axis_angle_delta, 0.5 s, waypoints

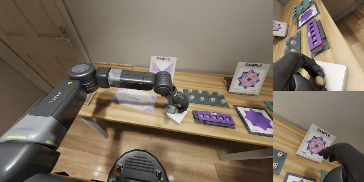R 423 -532 266, 0 0 -100, 95 -30 0, 96, tips 15 -12 123, 21 106 124, 4 106 125, -13 107 122, -28 104 102. L 390 -162 42, 0 0 -100, -12 99 0, 21, tips 15 -32 125, 24 -67 126, 7 -68 126, -10 -41 66, -22 -39 60. Base. Camera 135 7 492, 63 9 -77, 13 -99 -2

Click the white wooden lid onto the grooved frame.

right position: 0.0 0.0 0.0; thumb: 0.0 0.0 0.0
left position: 0.3 4.3 7.9; rotation: -0.05 0.22 0.97 2.5; gripper: 0.0; thumb: 0.2 -2.3 -0.9; index: -0.2 1.3 -0.4; middle: -0.1 1.2 -0.4; ring: 0.0 0.0 -0.3; little: 0.1 0.0 -0.3
base: 0.0 0.0 0.0
